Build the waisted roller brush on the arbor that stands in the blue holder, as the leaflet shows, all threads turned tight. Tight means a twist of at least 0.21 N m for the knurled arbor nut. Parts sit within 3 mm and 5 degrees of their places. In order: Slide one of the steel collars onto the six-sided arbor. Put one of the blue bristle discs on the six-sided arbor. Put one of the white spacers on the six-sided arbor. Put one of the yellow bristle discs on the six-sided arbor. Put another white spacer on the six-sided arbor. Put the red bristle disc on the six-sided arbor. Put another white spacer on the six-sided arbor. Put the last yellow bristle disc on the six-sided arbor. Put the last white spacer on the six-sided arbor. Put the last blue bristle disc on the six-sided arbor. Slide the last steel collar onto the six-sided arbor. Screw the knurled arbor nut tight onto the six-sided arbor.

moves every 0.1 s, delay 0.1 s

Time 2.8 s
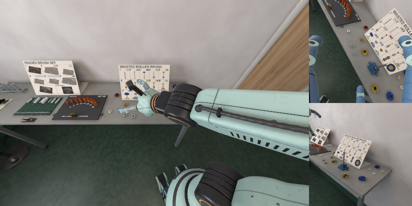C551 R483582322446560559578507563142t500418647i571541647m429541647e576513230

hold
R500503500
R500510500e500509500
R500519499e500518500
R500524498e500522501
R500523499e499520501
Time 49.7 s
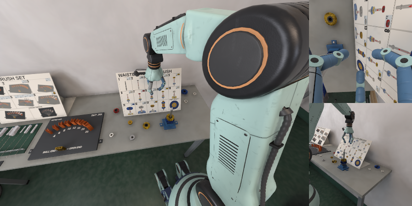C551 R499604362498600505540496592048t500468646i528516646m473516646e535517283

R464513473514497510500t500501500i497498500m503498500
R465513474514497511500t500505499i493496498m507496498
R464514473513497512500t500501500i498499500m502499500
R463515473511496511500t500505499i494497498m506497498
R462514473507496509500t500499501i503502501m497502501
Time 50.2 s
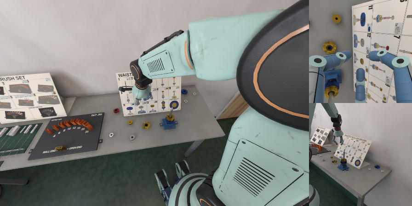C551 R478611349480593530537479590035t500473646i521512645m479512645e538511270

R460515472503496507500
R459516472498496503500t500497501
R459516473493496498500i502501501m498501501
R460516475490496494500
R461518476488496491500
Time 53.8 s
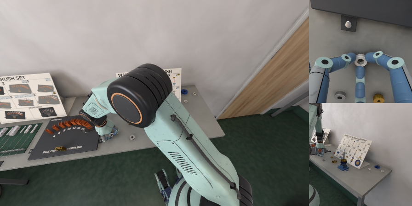C551 R433656317500600500522500598020t500482646i516509646m484508646e494539288

R500499500
R500490500
R501479500
R503469500501499501500
R506462501502498503500
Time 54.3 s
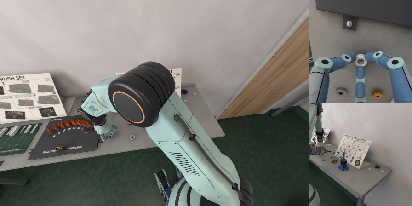C551 R433651317500600500522500598020t500482646i516509646m484509646e496537287

R512456502505497507500
R519454503507496510500
R524458504509495512500
R527463504511495513500
R531468505512496512500
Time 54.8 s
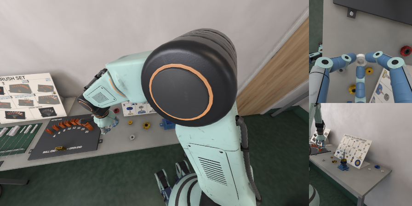C551 R440628319485598511516492598020t500482646i516509646m484509646e515520278

R535471506512496510500
R539473507513495508500
R544474508513495505500
R547477509510495501500
R547481510507495496500
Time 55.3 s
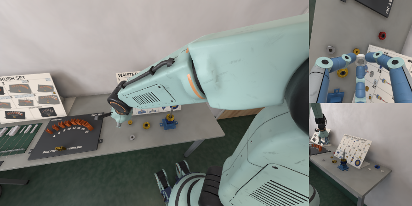C551 R460612322466589531511471595020t500482646i516509646m484509646e543509263

R547484512502495491500
R548487512497496487500
R547489512493496485500
R544492511491496484500
R541494511489496485500
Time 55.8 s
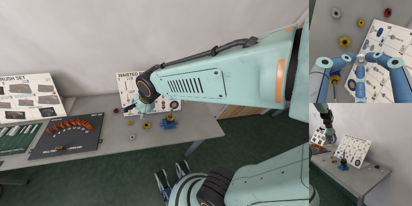C551 R487603328477593530497469595020t500482646i516509646m484509646e553507251

R542495511487496487500
R545497512486496488500
R546498512487496490500
R542499511489497493500
R537500509493498495500
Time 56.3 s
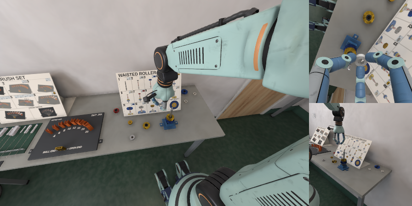C551 R512601333496600507484492598020t500482646i516509646m484509646e548508255

R529501507496499497500
R521501505
R511501503
hold
R500500500
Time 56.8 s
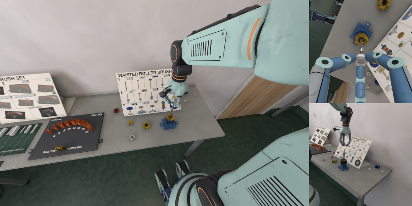C551 R526601336500600500482500598020t500482646i516509646m484509646e546508257

hold
R500501500500499500500
R500508501500495500500
R499515502500492500500
R499517502500493500500
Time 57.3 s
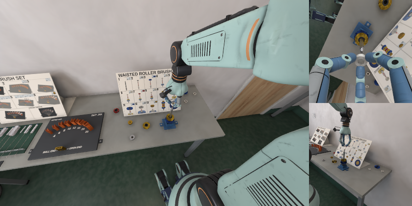C551 R526603336500600500479500598020t500482646i516509646m484509646e545508258

R500516501500496500500
R500514500
R500513500
R500512500
R500512500
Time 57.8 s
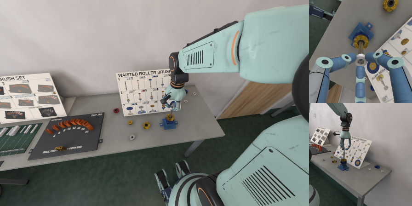C551 R525611336500600500472500596020t500482646i516509646m484509646e544509262

R500512500
R500513500
R500517500
R500521500
R500523500
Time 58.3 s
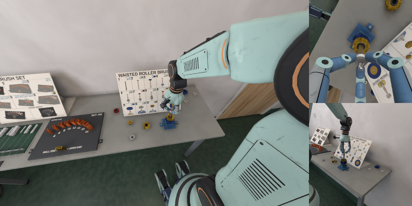C551 R525619336500600500472500596020t500482646i516509646m484509646e543510266

R500523500
R500521499
R500517500
R500513500
R500509500t500504498i495496497m506498497
